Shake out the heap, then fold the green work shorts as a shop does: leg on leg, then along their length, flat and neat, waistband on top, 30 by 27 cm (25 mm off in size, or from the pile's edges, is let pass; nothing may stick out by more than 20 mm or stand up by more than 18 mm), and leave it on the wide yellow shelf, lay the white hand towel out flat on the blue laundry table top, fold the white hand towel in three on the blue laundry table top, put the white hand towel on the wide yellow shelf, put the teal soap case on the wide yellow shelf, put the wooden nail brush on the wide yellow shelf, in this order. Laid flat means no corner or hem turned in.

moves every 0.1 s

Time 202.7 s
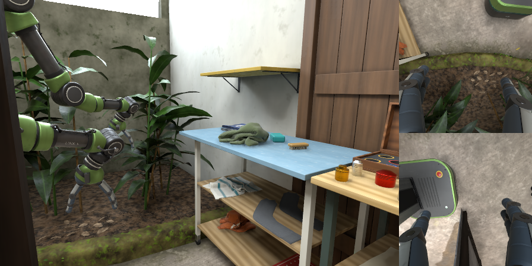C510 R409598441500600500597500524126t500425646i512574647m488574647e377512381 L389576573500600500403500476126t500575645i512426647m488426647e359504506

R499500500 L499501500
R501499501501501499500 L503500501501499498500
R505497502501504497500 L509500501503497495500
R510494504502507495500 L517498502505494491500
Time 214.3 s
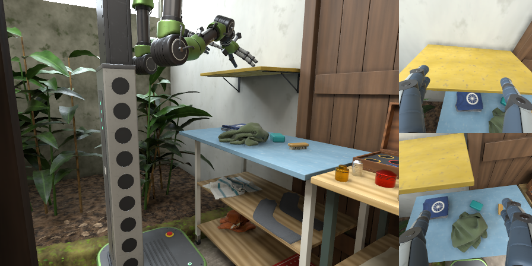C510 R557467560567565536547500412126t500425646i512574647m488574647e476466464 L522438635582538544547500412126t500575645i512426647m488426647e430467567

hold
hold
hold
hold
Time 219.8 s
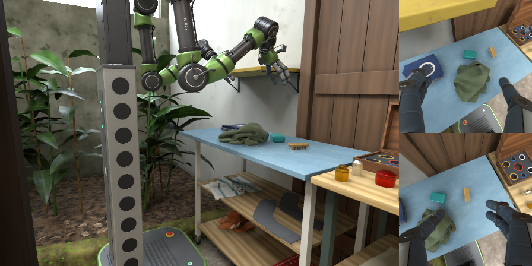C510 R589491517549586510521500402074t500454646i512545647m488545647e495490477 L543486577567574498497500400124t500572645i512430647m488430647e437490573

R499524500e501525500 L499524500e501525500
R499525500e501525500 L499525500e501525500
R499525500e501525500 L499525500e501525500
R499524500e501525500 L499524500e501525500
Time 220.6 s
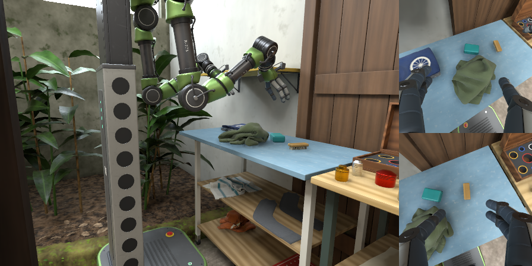C510 R589509517549586510521500402074t500454646i512545647m488545647e495507477 L544504577567574498497500400124t500572645i512430647m488430647e437508573

R499522500e502525500 L499522499e502525501
R499519500e505525501 L499518499e504525501
R499513500e505519501 L499513499e504519501
hold
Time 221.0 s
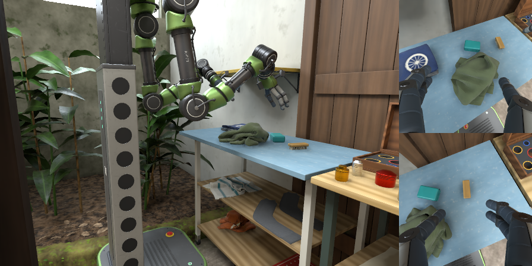C510 R589516517549587510521500402074t500454646i512545647m488545647e496516477 L543511577567574498497500400124t500572645i512430647m488430647e438517573

hold
L498500500
hold
hold
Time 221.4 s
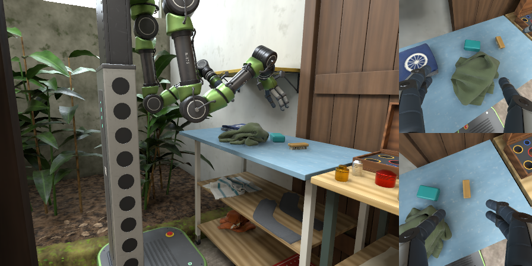C510 R589516517549586510521500402074t500454646i512545647m488545647e496517477 L543511577567574498497500400124t500572645i512430647m488430647e438517573

hold
R503503501500500501500t500504500i500496500m500496500 L507503498t500496500i500503500m500503500
R508506502500501503500t500503500i500497500m500497500 L516507495t500495500i500504500m500504500
R514510502499501504500t500512498i500491499m500491499 L527513491500501500500
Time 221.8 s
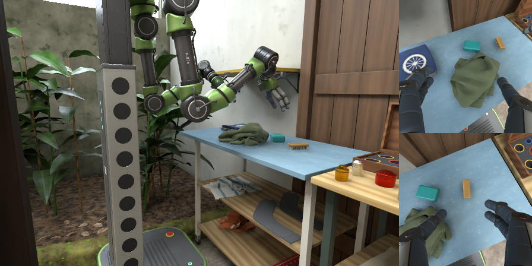C510 R591518517547587510520500402069t500457646i512543647m488543647e497517477 L547513576567574498496500400117t500568646i512433647m488433647e439517573

R518514503499502506500t500501500i500499500m500499500 L535518489500502500500t500495502i500503501m500503501
R520517503499502506500t500510498i500492499m500492499 L540521488500502500500t500499500i500501500m500501500
R520518504499502506500t500497500i500501500m500501500 L541522488500502500500t500495501i500503500m500503500
R520518503499502506500t500497500 L541523489500502500500t500491501i500506501m500506501
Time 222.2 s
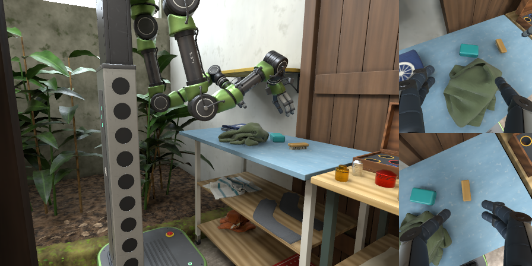C510 R598524518541591508518500402058t500463645i512538646m488538646e504515479 L561521572566575496494500400111t500564646i512436647m488436647e447516575

R519519503499501506500 L540524490500502500500t500489501i500507501m500507501
R518520503499501506500 L540525491t500504499i500498499m500498499
R517520503499500506500 L540526492
R516521503499500506500 L540527493500500501500
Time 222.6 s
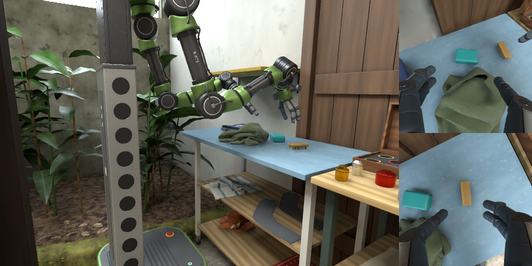C510 R605531519534594506517500402064t500458645i512540646m488540646e511514480 L576530569566575495493500400110t500564646i512437647m488437647e457514576

R516521503499500506500 L539528495t500504499
R515522502499500506500 L538529495500500501500
R515523502499499506500 L537530496500500501500i500499500m500499500
R513526502499499505500 L535531496500500502500
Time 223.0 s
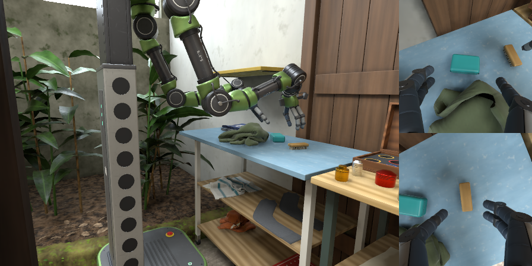C510 R610539520527596505518500402065t500458645i512540646m488540646e517511482 L588539567565576495493500400114t500566646i512435647m488435647e469510576

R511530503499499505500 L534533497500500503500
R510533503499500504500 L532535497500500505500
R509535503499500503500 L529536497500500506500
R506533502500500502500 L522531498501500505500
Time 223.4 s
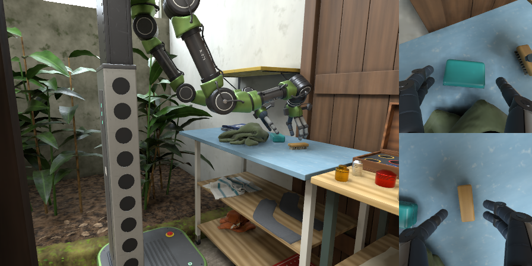C510 R614552521521598504518500402065t500458645i512540646m488540646e522510482 L601553566560580495492499400115t500566645i512434647m488434647e482503577

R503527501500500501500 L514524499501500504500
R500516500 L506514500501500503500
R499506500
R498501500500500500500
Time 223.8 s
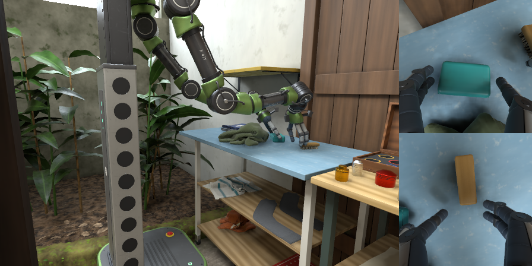C510 R615558521520598504518500402065t500458645i512540646m488540646e522509483 L604559566557582496492500400115t500566645i512434647m488434647e488499577

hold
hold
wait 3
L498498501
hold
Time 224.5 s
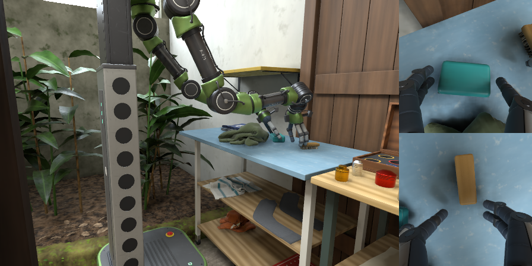C510 R615558521520598504518500402065t500458645i512540646m488540646e522509483 L604558566557582496492500400115t500566645i512434647m488434647e488499577

hold
hold
R503499501
R507499501 L499500500
R513499501500501500500
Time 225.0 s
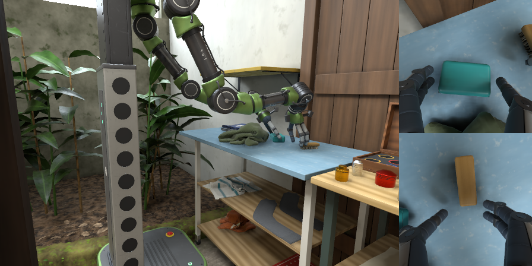C510 R616558521520598504518500402065t500458645i512540646m488540646e524509483 L604558566557582496492500400115t500566645i512434647m488434647e488499577

R517499501 L500500500
R519500501 L500500500
R520500501 L500501500499501499500
R520500501
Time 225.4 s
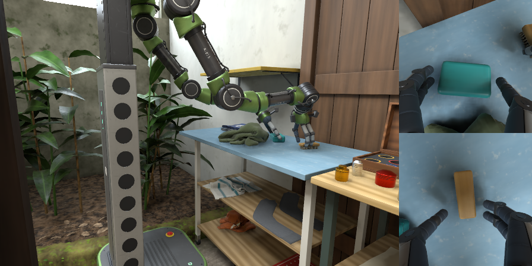C510 R623558522520598504517500402065t500458645i512540646m488540646e530505484 L605559566557582495492500400115t500566645i512434647m488434647e489499577

R519499501499501499500
R516499501 L499500500
R512499501
hold
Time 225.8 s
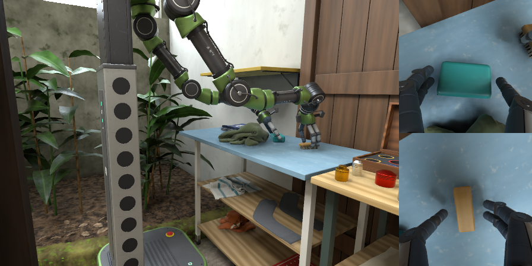C510 R629558522520598503517500401065t500458645i512540646m488540646e536502485 L605559566557582495492499400115t500566645i512434647m488434647e489498577

R502499501
hold
hold
L499499501
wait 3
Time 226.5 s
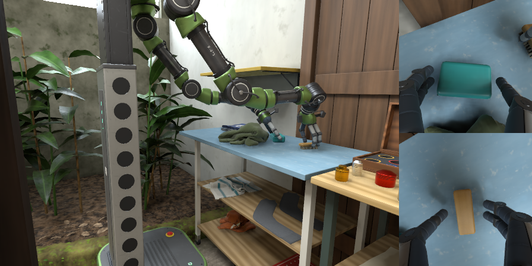C510 R630558522521598503517500401065t500458645i512540646m488540646e536501485 L605559566557582495492499400115t500566645i512434647m488434647e489498577

hold
R498498500
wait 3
Rt500504500i500496500m500496500 Lt500496500i500504500m500504500
Rt500512500i500488500m500488500 Lt500488500i500512500m500512500
Rt500512500 Lt500488500i500512500m500512500
Rt500512500i500488500m500488500 Lt500488500i500512500m500512500
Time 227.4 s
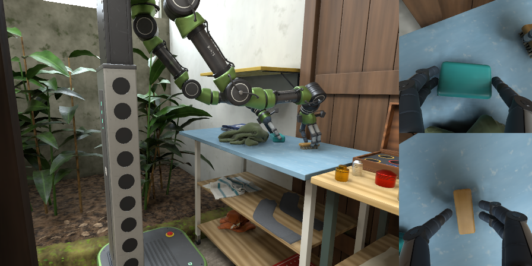C510 R630558522521598503517500401048t500467645i512532646m488532646e536501485 L605559566557582495492499400096t500557646i512443647m488443647e489498577

Rt500512500i500488500m500488500 Lt500488500i500512500m500512500
Rt500512500i500488500m500488500 Lt500499500i500501500m500501500
Rt500512500i500488500m500488500 Lt500496501i500503501m500503501
Rt500501500i500498500m500499500 Lt500492501i500506501m500506501
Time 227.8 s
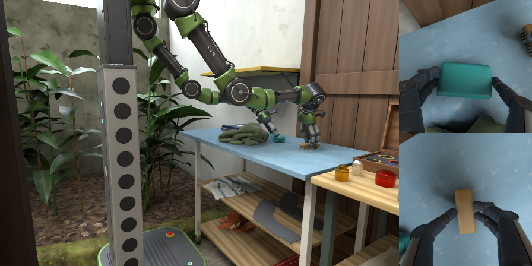C510 R630558522521598503517500401029t500476647i512521648m488523648e536501485 L605559566557582495492499400092t500555645i512446647m488446647e489498577

Rt500504498i500499499m500497498 Lt500490501i500507501m500507501
Rt500507497i500497498m500494497 Lt500490500i500508500m500508500
Rt500510496i500495498m500492497
Rt500509497
Rt500509497i500493498m500491498
hold
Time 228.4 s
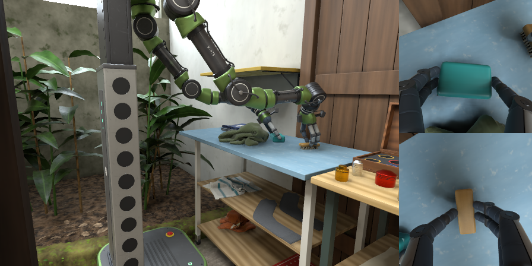C510 R630558522521598503517499401028t500477645i512522647m488523647e536501485 L605560566557582495492500400090t500554645i512446646m488446646e489498577

hold
R498490500 L497489500
R497479499t500505499i500498500m500493498 L495478500500499498500
R494466497t500503500i500499500m500495499 L489464501500498497500
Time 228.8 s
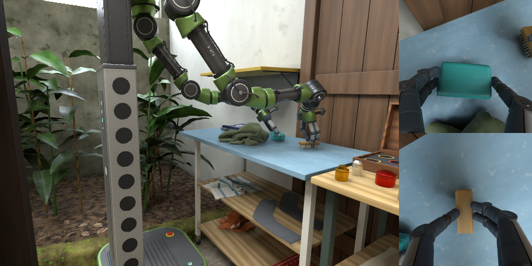C510 R630556522521598503517500401020t500481644i512517645m488520646e536502485 L604557566558581495492500400090t500554645i512446646m488446646e488499577

R489456496501499498500t500504500i500499500m500496499 L481455502501497496500
R479454498501497496500t500505499i500497500m500495499 L472452504500496496500
R469457500502496494500t500507498i500496499m500494498 L464456507500495495500
R461463504502495494500m500493498 L457462510500495495500
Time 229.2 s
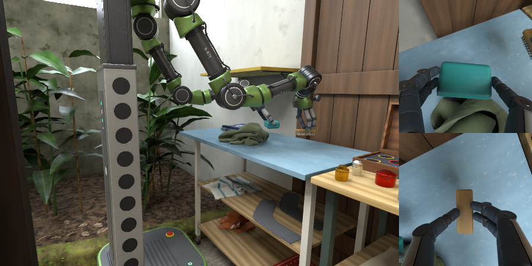C510 R622539521526596506520500402020t500481645i512517646m488520646e531505484 L595540567563578498497500400090t500554645i512446646m488446646e477506576

R456469507501496494500 L454467513500495496500
R453476511501496494500 L451474516500496496500
R452482514501496495500 L451481520500496497500
R452490521501495497500 L452489525500494498500
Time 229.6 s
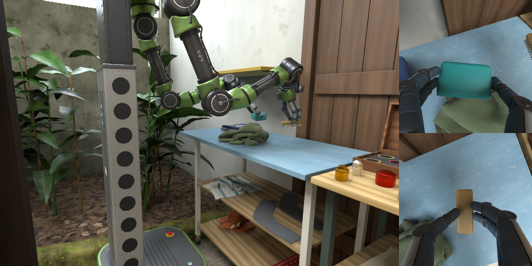C510 R606531525532594508525500403019t500481645i512517646m488519646e517511483 L578531573566575502503500400090t500554645i512446646m488446646e461513576

R453495527500494499500 L455495529500492500500
R454499533500494500500 L459499532500491501500
R456499537500495501500 L462500533499492502500
R458500539500496501500 L464500533499493502500
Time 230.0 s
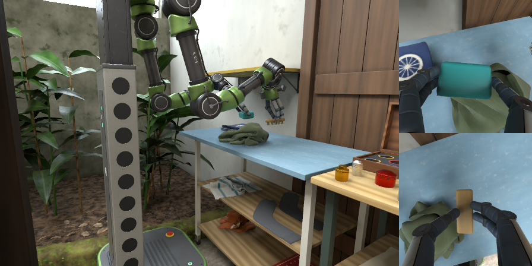C510 R591530537532594510531500405019t500481645i512517646m488519646e507514483 L564530585565576508513500401090t500554645i512446646m488446646e448516575

R459499539500496501500 L466500533500493502500
R459500540500496501500 L467501533500494501500
R460500540 L467501534500494501500
R460500541501497501500 L467500534500494501500
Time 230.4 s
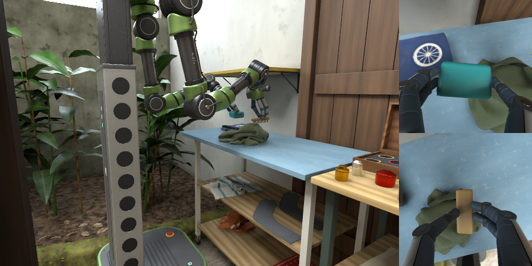C510 R577531551531595511535500406019t500481645i512517646m488519646e502515485 L552531597563577512520499402090t500554645i512446646m488446646e440517574

R461500541501497500500 L468500534500494502500
R461500542500496501500 L468501534500494502500
R461500542500496501500 L469501534500495502500
R461500542500496501500 L469501534500494501500
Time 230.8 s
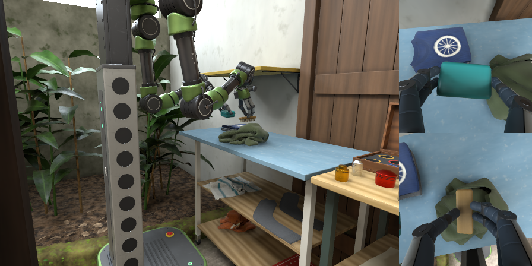C510 R565531564529595512538500408019t500481645i512517646m488519646e499515488 L542531608561578515526499403090t500554645i512446646m488446646e435517573

R462500542501496500500 L469501534500494502500
R462500542500496500500 L469501534500493502500
R463500542500496501500 L470502534500493502500
R464501543500496502500 L470503535500493502500
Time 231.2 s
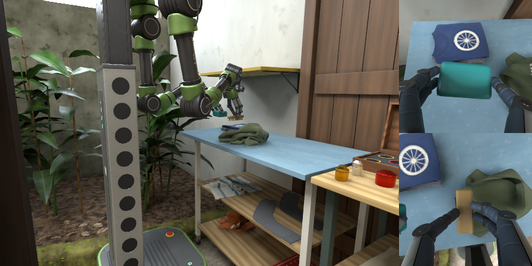C510 R550531581528595513543499410019t500481645i512517646m488519646e498515492 L530532622557579520534499406090t500554645i512446646m488446646e433517572

R465503544500496502500 L470505537500493502500
R466507544500497502500 L470508537500494502500
R467511543499498503500 L470512537500495501500
R468516542499498503500 L471516536500495501500
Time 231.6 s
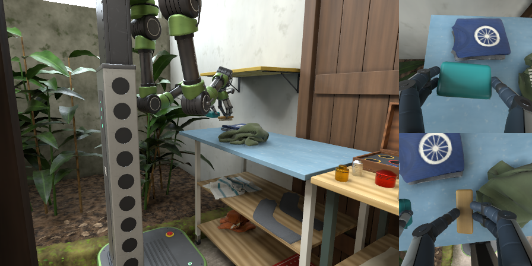C510 R538534597525596513546500411019t500481645i512517646m488519646e498513501 L520536635555580524540499408090t500554645i512446646m488446646e433517572

R469520541499498503500 L472520535500495501500
R470524540499498503500 L474523534500495502500
R472528538499498503500 L475527532500495502500
R477534531499498504500 L479533526500494502500
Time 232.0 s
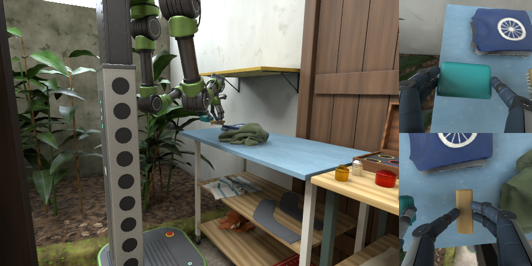C510 R529542610522597511548499412019t500481645i512517646m488519646e497510510 L512543646552581526545499411090t500554645i512446646m488446646e434517574

R483539523499498504500 L484538519500494501500
R490538512 L491537510
R496532504 L496531504501498501500
R499520499 L499519500
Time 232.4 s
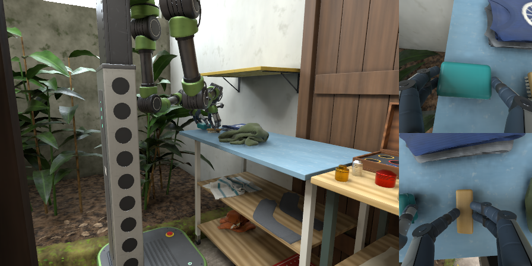C510 R524555617518598510549500413019t500481645i512517646m488519646e497508513 L508557652550582528549500413090t500554645i512446646m488446646e434517574

hold
hold
hold
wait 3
L500498498
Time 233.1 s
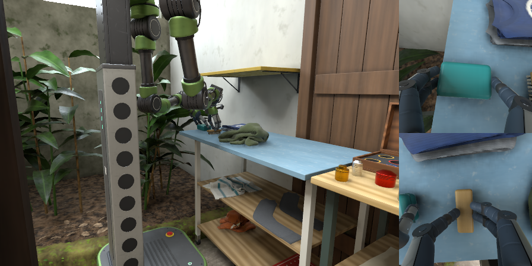C510 R524557617518598511549500413019t500482645i512517646m488519646e497508513 L508559652549582529550501413090t500554645i512446646m488446646e434517573

hold
L500499498
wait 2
R500499500t500504498i500498499m500496498 L500499499t500495500i500504500m500504500
R500498501t500496500i500506501m500503500 Lt500499500i500500501m500500501
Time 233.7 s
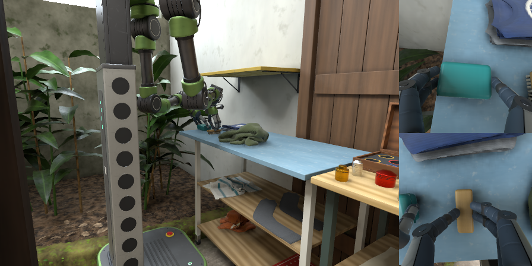C510 R524557617518598511549500413019t500482645i512517646m488519646e497508513 L508559652549582529550501413090t500554645i512446646m488446646e434517573

R500497501t500487501i500514501m500511501 Lt500502500i500498500m500498500
Rt500484501i500517501m500514501 Lt500503500i500497500m500497500
Rt500486501 Lt500504500i500497500m500497500
Rt500493500 Lt500508500i500493500m500493500
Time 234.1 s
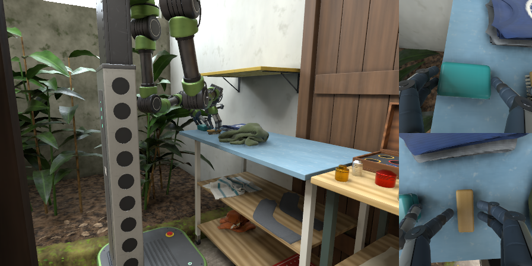C510 R525557617518598510549500413046t500468645i512531647m488531647e497508514 L508559652550582529550501413096t500557645i512443647m488443647e434517573

Lt500508500i500492500m500492500
Li500494500m500494500
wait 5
R500499498
hold
hold
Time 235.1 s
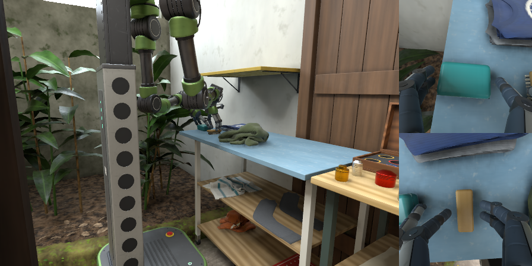C510 R525557617518598511549500413051t500465645i512534646m488534647e497508514 L508559652549582529550501413112t500565645i512436647m488436647e434517573

R500490498 L499489498
R499478497 L497478497
R498462495 L492464494500499500500
R498453491501499499500 L489457490499499501500
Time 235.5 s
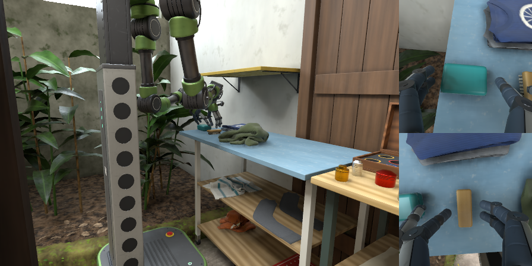C510 R525550617518598511550500413051t500465645i512534646m488534647e497508513 L507553651549582529550501413112t500565645i512436647m488436647e433517573

R503455479502499497500 L492461481497496503500
R509464464503500494500 L498470471495493505500
R515474452503500494500 L504479463495491506500
R518479447503500494500 L508483459495492506500
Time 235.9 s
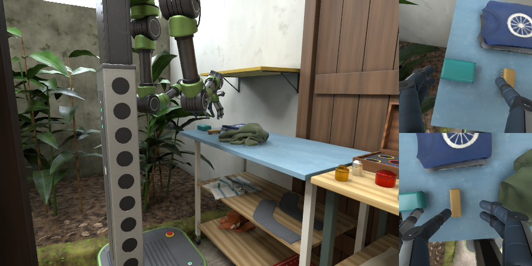C510 R527537607523596514550501413051t500465645i512534646m488534647e496511506 L505541643543586529556499417112t500565645i512436647m488436647e431517569

R519482446503500495500 L510486458496493505500
R520485446502500496500 L511488458496494505500
R521486445502500496500 L511490458496495504500
R521487445501500496500 L511491457496495504500
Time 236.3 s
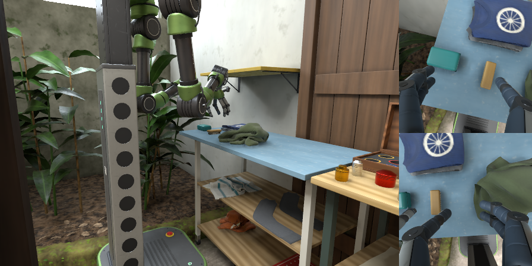C510 R534531588528594518550501414051t500465645i512534646m488534647e494515492 L509537628535590527563499422112t500565645i512436647m488436647e427517564

R522488445502500495500 L511492456496495504500
R523490446502500495500 L511492455496494504500
R524491446502500495500 L512493455496494504500
R525492446502500495500 L513494454496494504500
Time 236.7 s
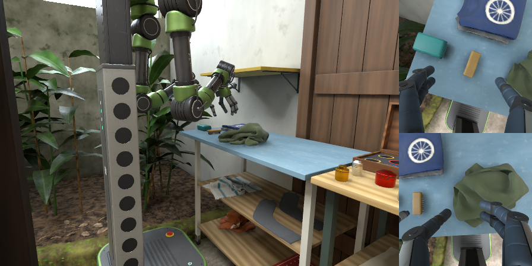C510 R542527571533592520551501414051t500465645i512534646m488534647e489517480 L512535615529592526568499426112t500565645i512436647m488436647e422516563

R526493447502499495500 L514498451495494504500
R527495448503498494500 L515500448494493505500
R528496449503497494500 L516502446494493505500
R527497450503497494500 L517502445494492504500
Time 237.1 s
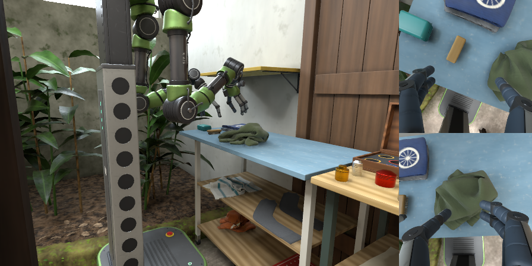C510 R552525550539589525553501415051t500465645i512534646m488534647e483517472 L518534595520595522574500433112t500565645i512436647m488436647e420516567

R527497451503496495500 L517504444494493504500
R526497452503496494500 L517505443493493504500
R527498452503496494500 L517506443493492504500
R527498451504496494500 L517508445492492504500
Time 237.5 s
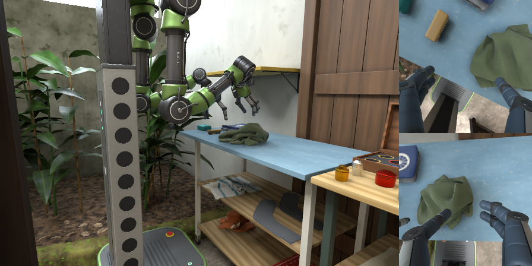C510 R561524536542585530557501418051t500465645i512534646m488534647e478517471 L523536578514597517579500439112t500565645i512436647m488436647e424517571

R528498449504496493500 L516509450492491505500
R528498448505495492500 L515510458491491506500
R529497448505495492500 L511512470492492505500
R530497449505494492500 L508513481493494504500
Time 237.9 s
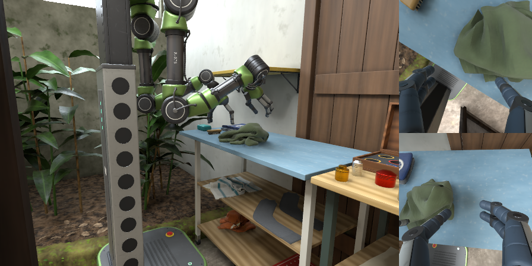C510 R571524518547580538561501421051t500465645i512534646m488534647e480517474 L529540561506599509586500448112t500565645i512436647m488436647e432517571

R532497450506493492500 L505516489495495503500
R528498458505494493500 L504517492495496502500
R518499474504497495500 L502513495
hold
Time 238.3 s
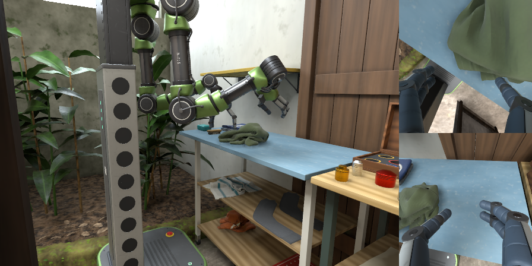C510 R583523501551572548568501426051t500465645i512534646m488534647e488517474 L532546556501600503589500454112t500565645i512436647m488436647e434517571

R500499498500500499500 L499502500499499500500
L498500501
hold
hold
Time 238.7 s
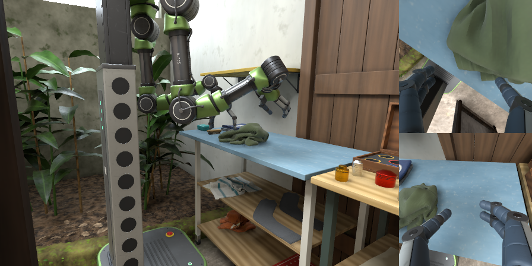C510 R583523500552571548568500427051t500465645i512534646m488534647e488517474 L532546556501600502589500455112t500565645i512436647m488436647e433517571

hold
R499500501
L498500501
hold
hold
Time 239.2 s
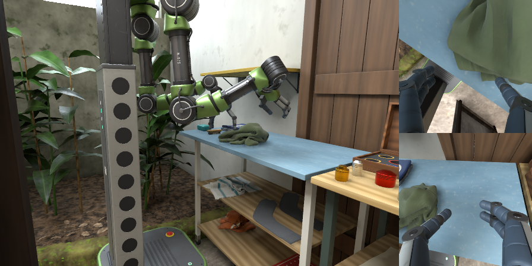C510 R583523500552571548568500426051t500465645i512534646m488534647e488517474 L531547556501600502589500455112t500565645i512436647m488436647e433517571

R499499501
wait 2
L499502500500501499500t500491500i500508500m500508500
L500505500499501499500t500487500i500512500m500512500
L500507501499501499500t500487500
